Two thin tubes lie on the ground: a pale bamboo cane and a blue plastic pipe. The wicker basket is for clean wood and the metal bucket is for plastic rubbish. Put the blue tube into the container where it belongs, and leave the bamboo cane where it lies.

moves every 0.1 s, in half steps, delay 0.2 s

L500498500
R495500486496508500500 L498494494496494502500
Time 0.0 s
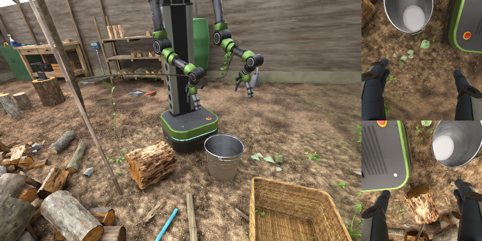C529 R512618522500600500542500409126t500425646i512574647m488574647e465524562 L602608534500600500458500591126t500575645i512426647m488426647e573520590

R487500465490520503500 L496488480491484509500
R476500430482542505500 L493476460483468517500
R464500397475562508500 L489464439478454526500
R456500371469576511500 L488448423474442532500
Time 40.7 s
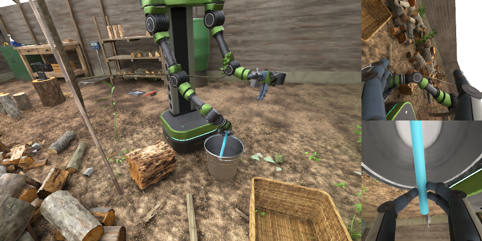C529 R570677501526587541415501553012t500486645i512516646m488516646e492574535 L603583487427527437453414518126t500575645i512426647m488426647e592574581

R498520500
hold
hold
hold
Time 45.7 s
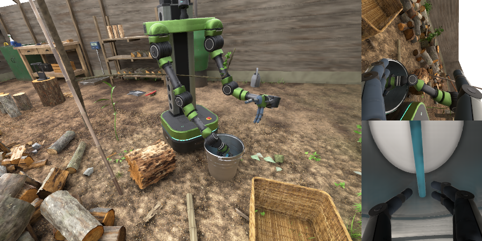C529 R570721500527588539418500558037t500472645i512527646m488527646e496611532 L603622487427527437453414518126t500575645i512426647m488426647e592614581

R498440502e496450504 L498440502e500446500
R498428502e487452513 L500430502e500440500
R498426502e487450513 L500428500e502440500
R498428502e491448511 L500430500e502438498
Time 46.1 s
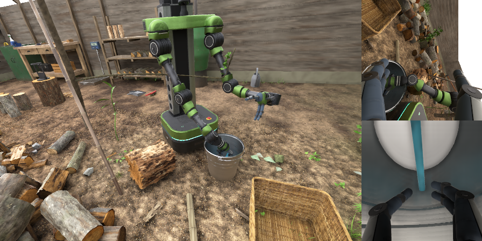C529 R570714500527588539418500558037t500472645i512527646m488527646e495604533 L603615487427527437453414518126t500575645i512426647m488426647e592606581

R498434502e496442502 L498434500e502438498
R500436500e502438500 L498436500e500440498
R500436500e502440498 L498436502e500440500
R500440500e504438496 L498440502e502440498
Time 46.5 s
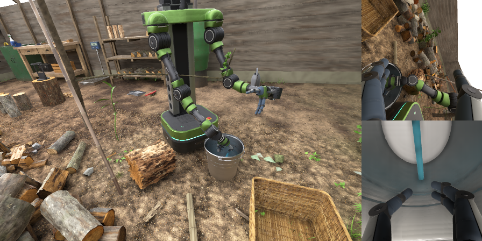C529 R570703500527588539418500558037t500472645i512527646m488527646e493596535 L603604487427527437453414518126t500575645i512426647m488426647e592597581

R500438500e502440498 L498440502e502440498
R498438502e502440498 L498440500e502440498
R498436500e502440498 L498438500e502438498
R498438502e502438498 L498438500e502438498
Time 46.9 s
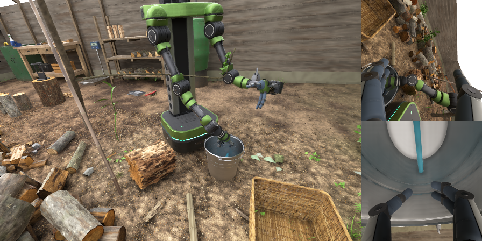C529 R570694500527588539418500558037t500472645i512527646m488527646e493587535 L603595487427527437453414518126t500575645i512426647m488426647e592587581

R498438500e504438496 L498438500e502438498
R498440500e506436496 L500440500e502438498
R500438500e504436496 L500440502e502438498
R500436500e502438498 L498438502e502440498
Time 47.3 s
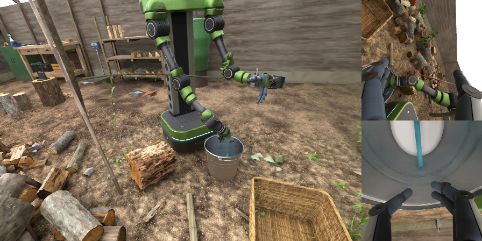C529 R570684500527588539418500558037t500472645i512527646m488527646e493578535 L603586487427527437453414518126t500575645i512426647m488426647e592578581

R500436502e502440500 L498438502e502440498
R498438502e502440498 L498438500e502440498
R498442502e506436494 L498440500e502440498
R498448500e515428485 L498448500e502440498
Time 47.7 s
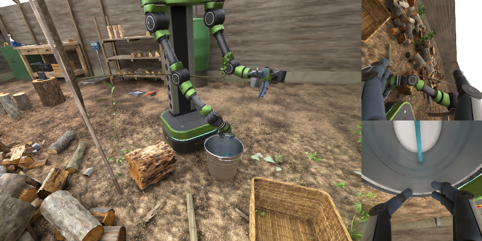C529 R570675500527588539418500558037t500472645i512527646m488527646e493568535 L603577487427527437453414518126t500575645i512426647m488426647e592569581

R498458500e520432478 L498460500e502446498
R500472500e517450483 L498474502
hold
hold
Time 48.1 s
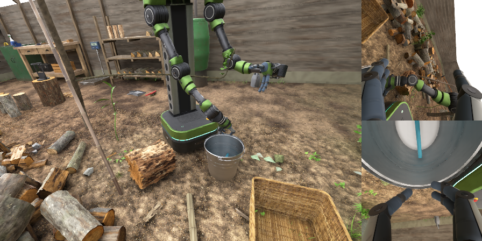C529 R570668500527588539418500558037t500472645i512527646m488527646e495558533 L603569487427527437453414518126t500575645i512426647m488426647e592560581

hold
hold
L498496500
hold
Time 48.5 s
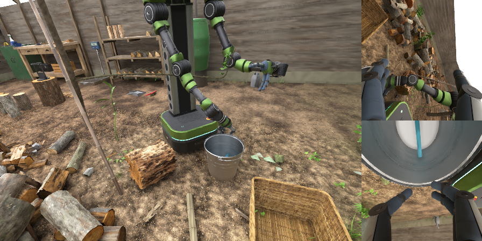C529 R570667500527588539418500558037t500472645i512527646m488527646e496557532 L603568487427527437453414518126t500575645i512426647m488426647e592560581

hold
hold
hold
hold
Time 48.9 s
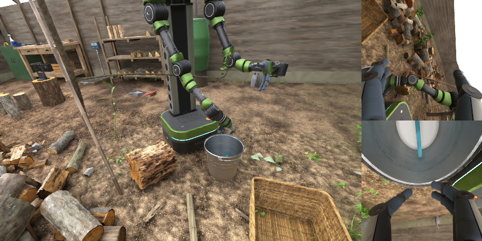C529 R570667500527588539418500558037t500472645i512527646m488527646e496557532 L603568487427527437453414518126t500575645i512426647m488426647e592560581

hold
hold
hold
hold
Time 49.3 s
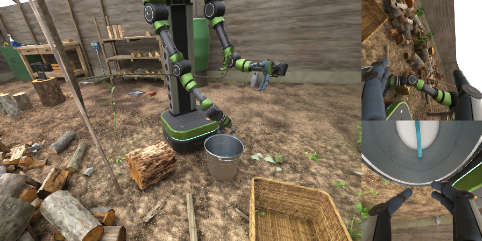C529 R570667500527588539418500558037t500472645i512527646m488527646e496557532 L603568487427527437453414518126t500575645i512426647m488426647e592560581

done
